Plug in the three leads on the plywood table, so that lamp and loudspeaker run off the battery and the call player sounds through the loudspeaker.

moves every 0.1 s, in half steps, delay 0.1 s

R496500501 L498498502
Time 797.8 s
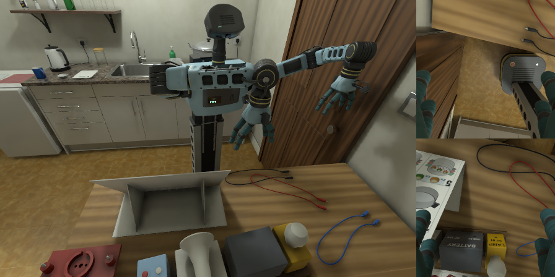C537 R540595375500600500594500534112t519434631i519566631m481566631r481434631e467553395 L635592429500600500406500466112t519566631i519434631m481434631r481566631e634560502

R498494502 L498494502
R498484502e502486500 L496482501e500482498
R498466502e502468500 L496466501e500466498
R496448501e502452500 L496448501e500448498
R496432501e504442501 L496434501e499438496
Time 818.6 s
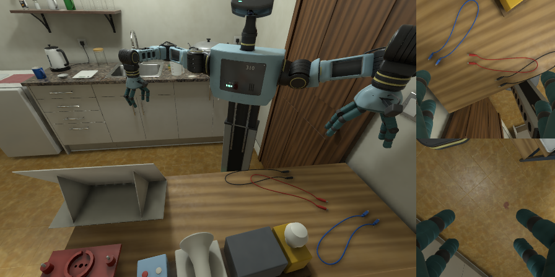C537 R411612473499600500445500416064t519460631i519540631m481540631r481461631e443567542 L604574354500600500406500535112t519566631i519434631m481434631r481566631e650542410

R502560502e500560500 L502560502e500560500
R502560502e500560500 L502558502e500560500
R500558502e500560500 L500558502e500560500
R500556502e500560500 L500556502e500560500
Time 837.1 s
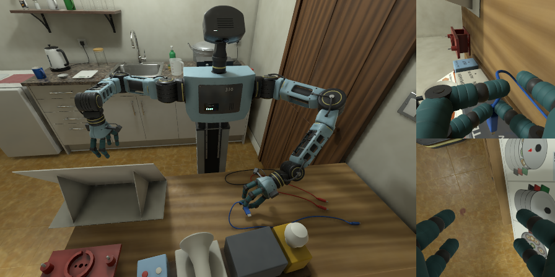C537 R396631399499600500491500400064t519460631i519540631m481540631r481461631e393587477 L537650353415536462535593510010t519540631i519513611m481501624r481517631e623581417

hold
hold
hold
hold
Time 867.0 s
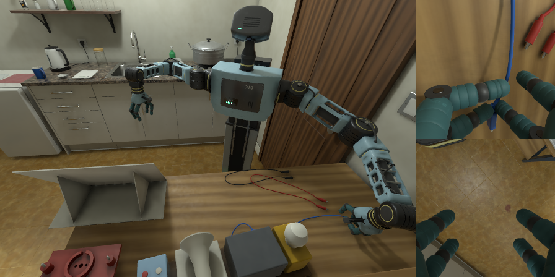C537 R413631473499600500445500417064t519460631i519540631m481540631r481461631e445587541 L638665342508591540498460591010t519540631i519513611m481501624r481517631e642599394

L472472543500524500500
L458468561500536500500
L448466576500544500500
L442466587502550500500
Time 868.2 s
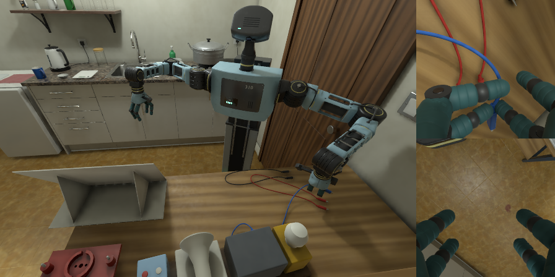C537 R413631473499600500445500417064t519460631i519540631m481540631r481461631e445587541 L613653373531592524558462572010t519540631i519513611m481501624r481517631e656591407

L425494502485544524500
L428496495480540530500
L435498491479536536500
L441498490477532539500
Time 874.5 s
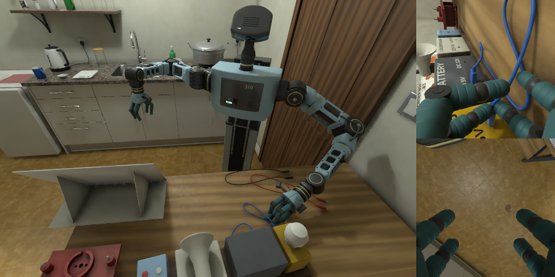C537 R412631473499600500445499417064t519460631i519540631m481540631r481461631e445587541 L562661343418535455532594515010t519540631i519513611m481501624r481516630e656613419

L506502485
Lm500504498
L506502485498500500500m500506497
Lm500508496
Lm500510495
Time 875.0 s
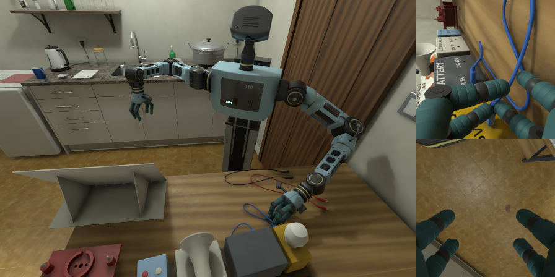C537 R412631473499600500445499417064t519460631i519540631m481540631r481461631e445587541 L562661343418535455532594516010t519540631i519513611m481501624r481516630e655614419

Lm500512494
Lm500512494
hold
L504500484
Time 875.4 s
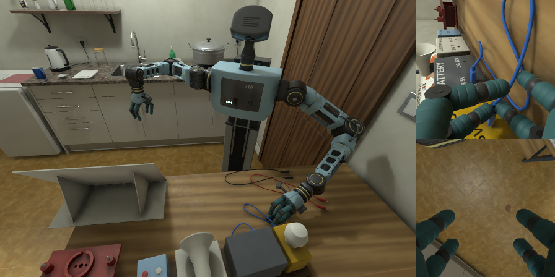C537 R412631473499600500445499417064t519460631i519540631m481540631r481461631e445587541 L562661343418535455532594515011t519540631i519513611m481502624r481518631e655614419

L504500482
L504500484
L506500483
hold
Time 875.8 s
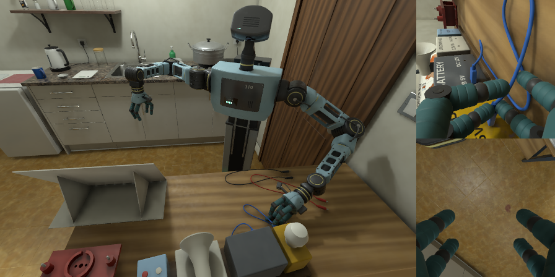C537 R412631473499600500445499417064t519460631i519540631m481540631r481461631e445587541 L562661342418535455532594515011t519540631i519513611m481502624r481518631e655614419

L506502483
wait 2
L506502485
L506502489
L503502492
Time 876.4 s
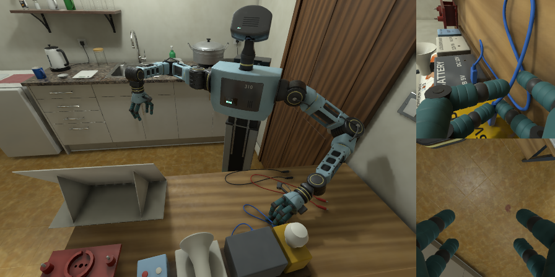C537 R412631474499600500445499417064t519460631i519540631m481540631r481461631e445587541 L562661342418535455532594515011t519540631i519513611m481503624r481518631e655614419

L503502496
L502502498
L502502500
L502500500
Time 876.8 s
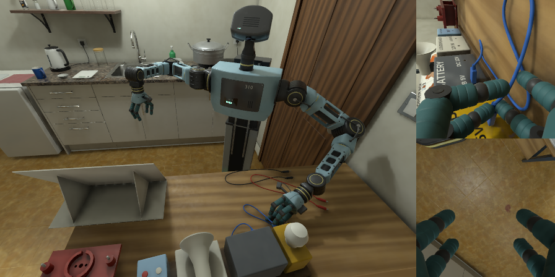C537 R412631473499600500445499417064t519460631i519540631m481540631r481461631e445587541 L562661342418535455532594515011t519540631i519513611m481502624r481518631e655614419

hold
hold
hold
Lm500497502r500513500
Lm500496503
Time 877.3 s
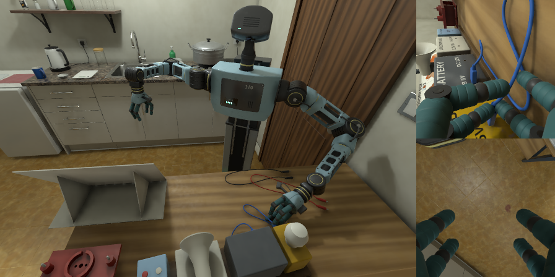C537 R412631473499600500445500417064t519460631i519540631m481540631r481461631e445587541 L562661342418535455532594515011t519540631i519513611m481502624r481518631e656614419

Lm500494505
Lm500494505r500514500
Lm500496503r500508500
Lm500501499r500504500
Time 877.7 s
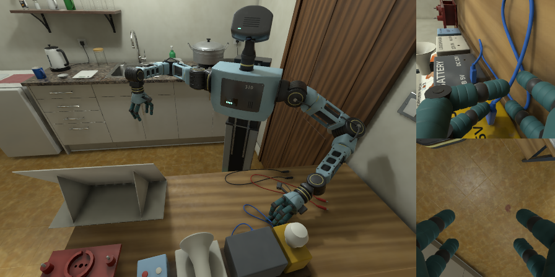C537 R413631473499600500445500417064t519460631i519540631m481540631r481461631e445587541 L562661342418535455532594515010t519540631i519513611m481497629r481533631e656614419

Lm500504497
Lr500499500
Lm500505496
Lm500506495r500499500
Lm500507494
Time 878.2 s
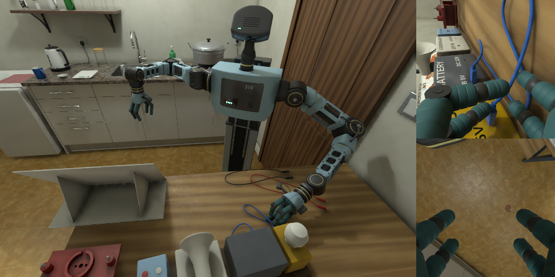C537 R413631473499600500445500417064t519460631i519540631m481540631r481461631e445587541 L562661342418535455532594515011t519540631i519513611m481499627r481535631e656614419

Lm500508494
hold
Lm500504498
Lm500501502
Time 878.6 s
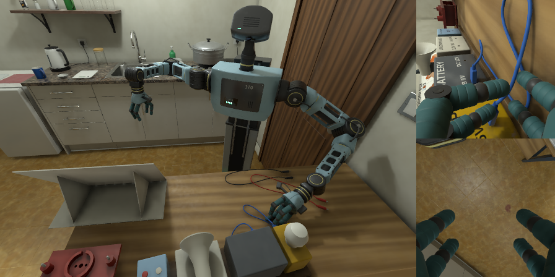C537 R412631473499600500445500417064t519460631i519540631m481540631r481461631e445587541 L562661342418535455532594515011t519540631i519513611m481504622r481534631e656614419

Lm500498504
L506498503m500496505
L509496507m500493506
L517490512m500491505
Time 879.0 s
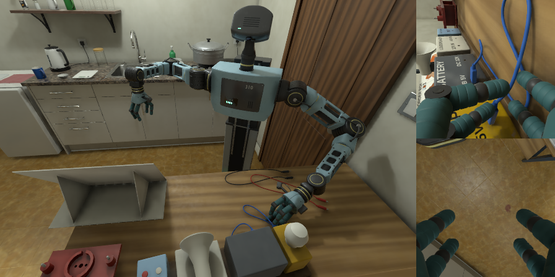C537 R413631473499600500445500417064t519460631i519540631m481540631r481461631e445587541 L563661342418535455532594515011t519540631i519513611m481502626r481534631e656614420

L526484520m500492503e516490528
L529482524m500499498e518490533
L525484523m500504496e516494532
L518488516
